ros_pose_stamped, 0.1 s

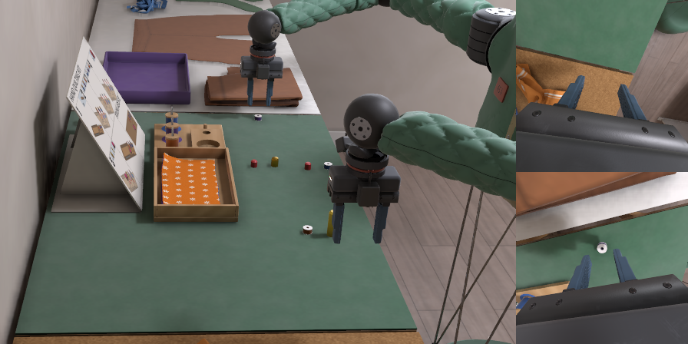R 595 -534 57, 1 0 -100, -99 12 -1, 39. L 650 428 182, 0 0 -100, -99 11 0, 59. Camera 1134 1622 891, -22 -88 -43, -97 22 6
right_pose: {position: {x: 0.5953, y: -0.5340, z: 0.0567}, orientation: {x: -0.664, y: 0.748, z: -0.003, w: 0.002}}
right_gripper: {position: 0.0392}
left_pose: {position: {x: 0.6500, y: 0.4279, z: 0.1816}, orientation: {x: 0.666, y: -0.746, z: 0.001, w: 0.001}}
left_gripper: {position: 0.0591}

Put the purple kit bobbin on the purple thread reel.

right_pose: {position: {x: 0.5952, y: -0.5343, z: 0.0427}, orientation: {x: -0.664, y: 0.748, z: -0.003, w: 0.002}}
left_pose: {position: {x: 0.6497, y: 0.4280, z: 0.1818}, orientation: {x: 0.666, y: -0.746, z: 0.002, w: 0.001}}
